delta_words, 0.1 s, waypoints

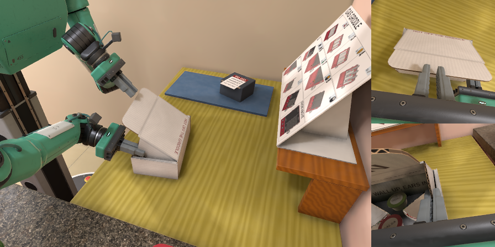R -134 525 540, 94 28 -19, -20 4 -98, 2. L -169 397 679, 66 74 -13, -19 -1 -98, 12. Base. Camera 617, 0 61 79, 100 0 0

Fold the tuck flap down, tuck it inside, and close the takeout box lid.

R down 1 tipaway 0 close 2 L right 22 down 21 near 12 tipright 2 B500500500
